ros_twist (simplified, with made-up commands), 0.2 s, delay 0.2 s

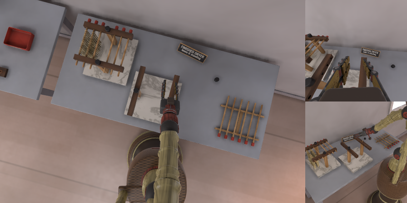R 570 -76 323, 78 -8 -62, -11 -99 0, 45. Base. Camera 407 22 1412, 7 0 -100, -2 -100 0

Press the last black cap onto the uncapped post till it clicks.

twist: {linear: {x: 0.053, y: -0.213, z: -0.069}, angular: {x: 0.04, y: -0.04, z: -0.43}}
gripper: {position: 0.045}
cmd_vel: {linear: {x: 0.000, y: 0.000}, angular: {z: 0.00}}
